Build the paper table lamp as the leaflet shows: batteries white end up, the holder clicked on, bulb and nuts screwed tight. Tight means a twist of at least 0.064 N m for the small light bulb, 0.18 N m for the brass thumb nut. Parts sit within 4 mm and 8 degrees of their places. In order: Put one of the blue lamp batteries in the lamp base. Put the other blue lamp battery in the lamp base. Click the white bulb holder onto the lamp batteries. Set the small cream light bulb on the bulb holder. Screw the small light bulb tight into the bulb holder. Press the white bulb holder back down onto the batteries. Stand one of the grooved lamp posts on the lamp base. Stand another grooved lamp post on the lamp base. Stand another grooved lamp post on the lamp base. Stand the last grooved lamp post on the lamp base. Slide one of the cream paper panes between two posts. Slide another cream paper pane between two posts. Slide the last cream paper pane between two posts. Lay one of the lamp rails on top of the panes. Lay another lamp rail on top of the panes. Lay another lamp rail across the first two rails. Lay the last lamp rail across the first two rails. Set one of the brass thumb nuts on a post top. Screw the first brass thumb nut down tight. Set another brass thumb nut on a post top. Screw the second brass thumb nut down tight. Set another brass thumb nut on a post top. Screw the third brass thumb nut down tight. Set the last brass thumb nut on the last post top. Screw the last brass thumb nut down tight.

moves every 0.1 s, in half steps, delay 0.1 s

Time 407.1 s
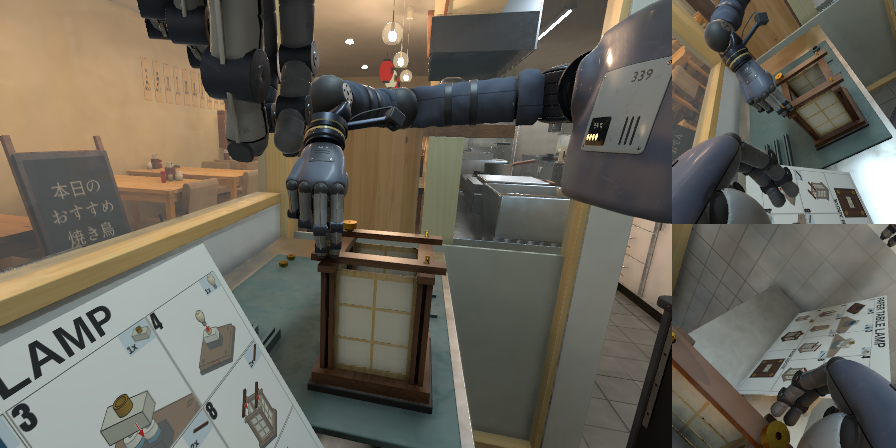C514 R495535364500600500497500400030t515525625i524569625m507570626r490540566l479540559e531484458 L488499286500600500495500400020t515471624i524435625m506436625r490460566l479461560e555477249

hold
hold
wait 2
R499502503t500505500i500496500m500495500
Rt500506500i500495500m500494500
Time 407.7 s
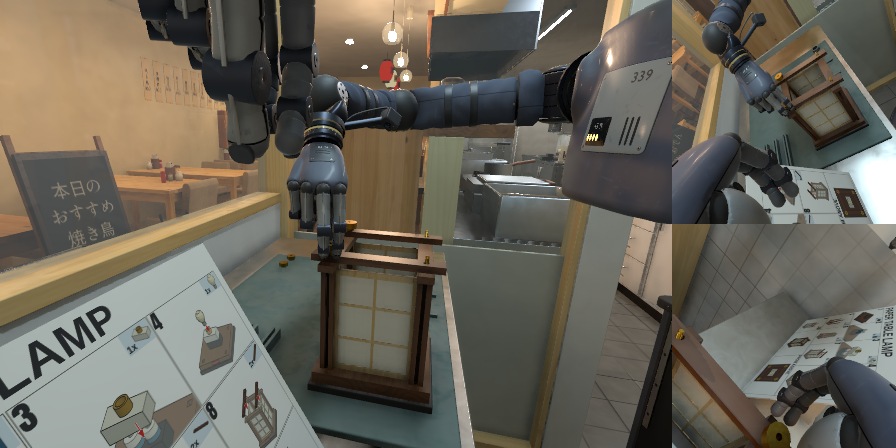C514 R495535364500600500500500400030t515524625i524569625m507570626r490540566l479539560e531485457 L488499286500600500495500400020t515471624i524435625m506436625r490460566l479461560e555478249

Rt500506500i500495500m500494500
R500502500t500500499i500495500m500494500
Ri500495500m500496499
Rt500502499i500499500m500498499
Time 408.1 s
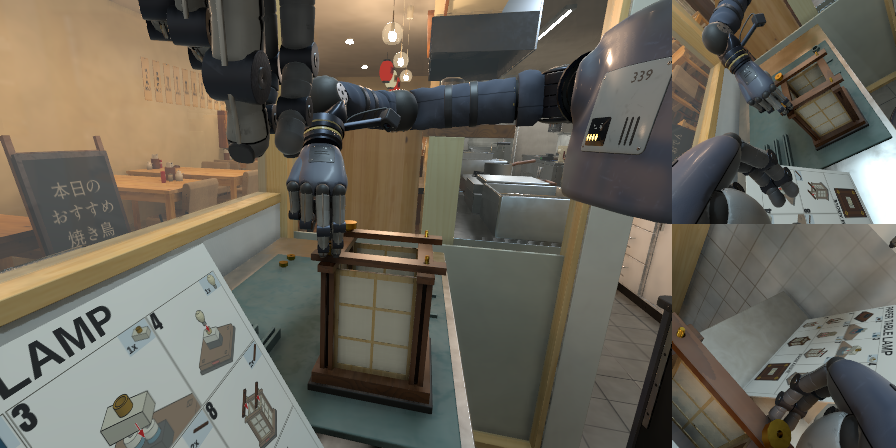C514 R494536364500600500500500400021t515528625i524564626m507563626r490540566l479539560e531485457 L488499286500600500495500400020t515471624i524435625m506436625r490460566l479461560e555478249

Rt501514498i499497499m499495498r500500499l500501499
Rt502524493i498493497m499491496r500500497l501500497
Rt503529490i498489496m499488495l501500497
R500500500500502500500i498488496m499487494r500500497l501500497
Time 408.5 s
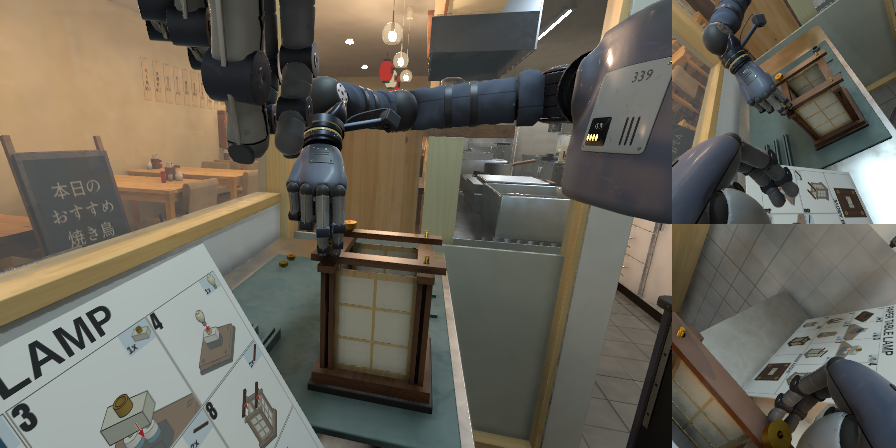C514 R494536364500600500500500400018t515529625i524562625m506562626r490540565l479539559e531485457 L488499286500600500495500400020t515471624i524435625m506436625r490460566l479461560e555478249

R499500498500510500500t502522493i499490497m500489495r500500497l501500497
R499500498500520500500r500500497e503486512
R500500500500526500500t502522492r500500497l500500498
R500500500500526500500r500500497l500500498
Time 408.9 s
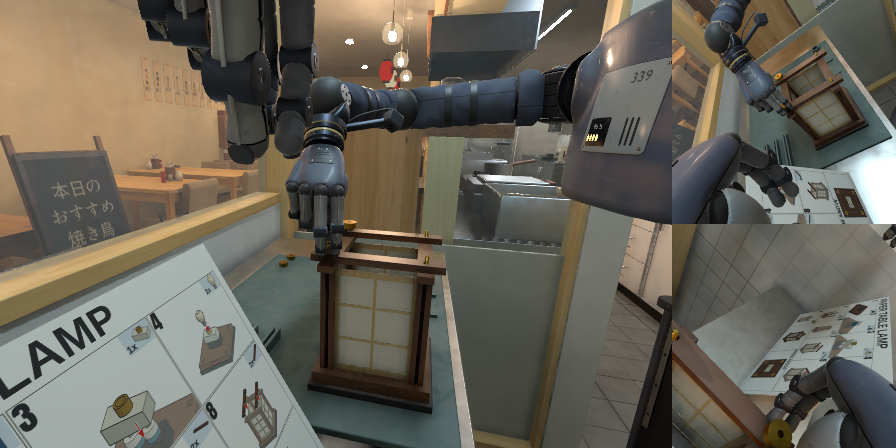C514 R494536364500600500493500400017t514530624i524562625m506562625r491540561l480539555e531484458 L488499286500600500495500400020t515471624i524435625m506436625r490460566l479461560e555478249

R500500500500524500500
R500500500500526500500t505523492m499488495r499501498l500501498
R500500500500526500500
R500500500500526500500t508525491i497490496m499486494e500478504
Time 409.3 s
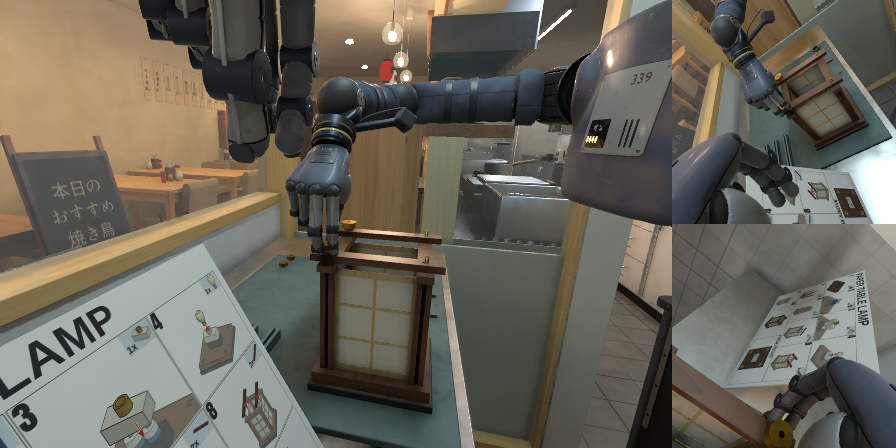C514 R494536364500600500473500404016t511531624i525561625m506563625r490540558l479539553e531481460 L488499286500600500495500400020t515471624i524435625m506436625r490460566l479461560e554478250

R500500500500526500500t509525491r500501499l500501499
R498500501500524500500t510525491i497490496
R498500501500514500500t512525491r500501499l500501499
hold
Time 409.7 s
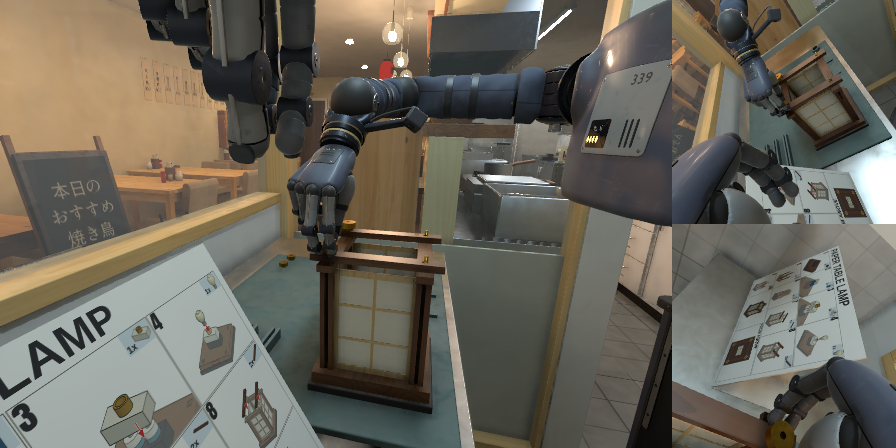C514 R495536364500600500456500410015t509531624i524560624m506563626r490541557l478541551e532478461 L488499286500600500495500400020t515471624i524435625m506436625r490460566l479461560e554478250

R498500501t514526491r500502499
hold
Rt511520494i498493498m499489496r500501500
Rt504507498i499498499m500496498r500499500
Rt500499500i500501500m500501500
Rt500498500i500502500m500502500r500499500
Rt500497500i500503500m500503500
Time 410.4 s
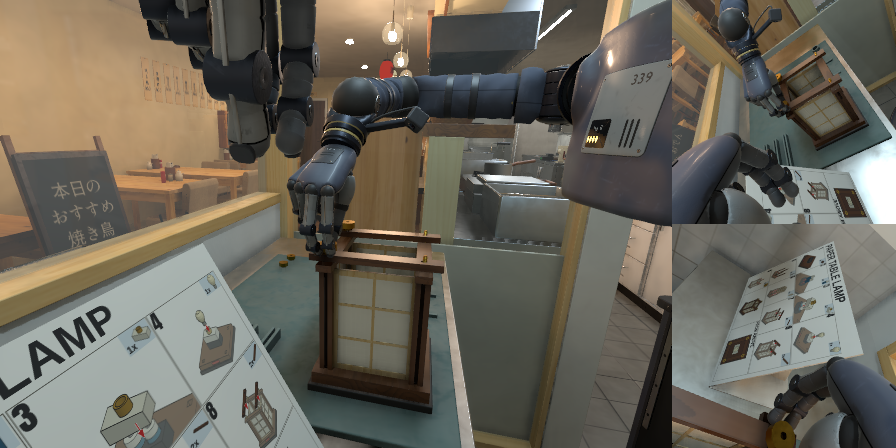C514 R494536364500600500454500411019t508529624i524562625m506564626r490542556l478541551e532477461 L488499286500600500495500400020t515471624i524435625m506436625r490460566l479461560e554478250

Rt500496500i500504500m500504500
Rt503491500i500511500m500509500r500498503l501498502
Rt505493501i500509501m500507500r500499506l500498505
Rt505496500l500499504
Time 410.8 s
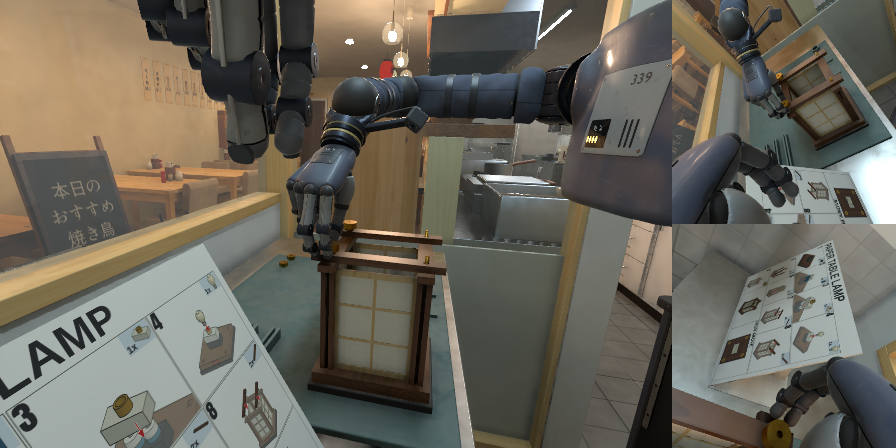C514 R494536364500600500454500411033t510522624i524570625m506571626r490540558l479540552e532477461 L488499286500600500495500400020t515471624i524435625m506436625r490460566l479461560e554478250

Rt504499500r500500503l500500503
Rr500500502l500501503
Rr500500502
R501496502r500500502l500500502
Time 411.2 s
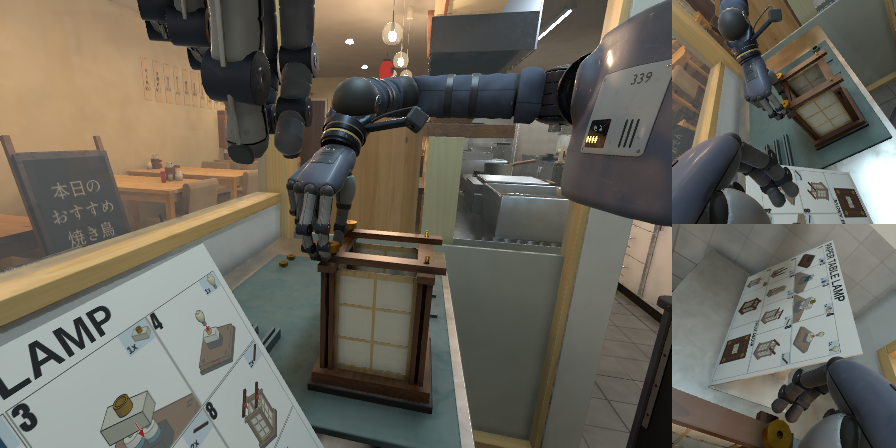C514 R494536364500600500454500411038t515520624i524573626m506574626r490540563l478540557e532477461 L488499286500600500495500400020t515471624i524435625m506436625r490460566l479461560e554478250

R498474510500502500500r500500502
R494456525499504503500r500500502
R486466557494508505500l501500501
R478488589491512509500e540504576
